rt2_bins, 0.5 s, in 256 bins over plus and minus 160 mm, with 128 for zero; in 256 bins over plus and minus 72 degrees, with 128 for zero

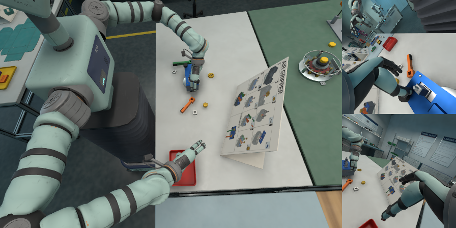R 386 -306 1087, 14 50 -85, 88 32 34, 81, tips 13 -10 103, 18 89 104, 3 90 105. L 440 79 952, 1 1 -100, 20 98 1, 44, tips 15 -9 105, 18 -65 106, 4 -65 105. Base. Camera 386 -480 1714, -9 46 -88, 99 -3 -12

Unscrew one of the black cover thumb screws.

0 128 127 128 128 128 128 0 128 128 128 128 128 128 128 128 128 144 119 128 128 128 128 139 127 128 127 128 128 128 128 128 128 128 128 128
